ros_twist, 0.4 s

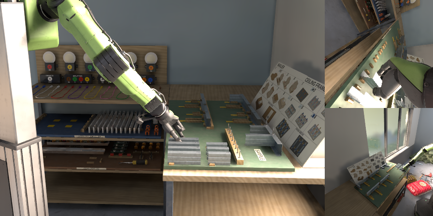R 307 -512 52, 9 -62 -78, 92 36 -18, 23, tips 15 27 124, 24 65 126, 6 66 126, -10 40 66. Base. Camera -880 -1143 579, 82 50 -28, 52 -86 0

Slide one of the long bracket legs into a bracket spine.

twist: {linear: {x: -0.009, y: -0.005, z: -0.005}, angular: {x: 0.01, y: 0.01, z: -0.02}}
gripper: {position: 0.009}
thumb: {thumb_x: 0.000, thumb_y: 0.006, thumb_z: 0.000}
index: {index_x: 0.000, index_y: -0.014, index_z: -0.001}
middle: {middle_x: 0.000, middle_y: -0.012, middle_z: -0.001}
ring: {ring_x: 0.000, ring_y: 0.000, ring_z: 0.000}
cmd_vel: {linear: {x: 0.000, y: 0.000}, angular: {z: 0.000}}
